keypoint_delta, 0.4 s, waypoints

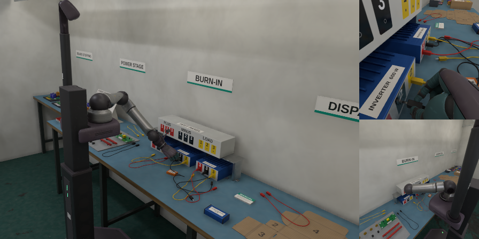R 28 850 1814, 42 83 37, 66 1 -75, 1, tips 15 35 124, 16 58 125, 7 45 63, -10 43 56, -22 42 51. Base. Camera 887, 2 29 96, 100 -5 0

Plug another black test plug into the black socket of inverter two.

R506500505502499497496499504t502516494i503486494r500499500l501500500 B500500500
